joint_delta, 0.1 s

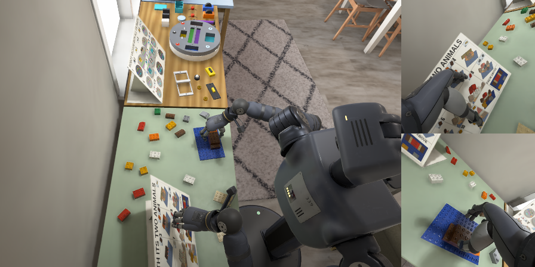R joints -50 16 51 128 60 -61 -23, 218 -463 73, 0 1 -100, 100 -8 0, 59, tips 15 10 124, 24 83 125, 6 83 125, -10 41 62, -22 39 57. L joints 42 10 -57 121 24 -99 37, 420 -60 202, 0 0 -100, -82 57 0, 96, tips 15 12 123, 21 -106 124, 4 -106 125, -13 -107 122, -28 -104 102. Torso joints 740. Base. Camera 533 179 1159, -20 -52 -83, -96 25 8

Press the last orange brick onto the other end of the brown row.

R554581499483491453568500t500500500i500500500m500500500r500500502l500500501 L500500500498500501500500 B500500500
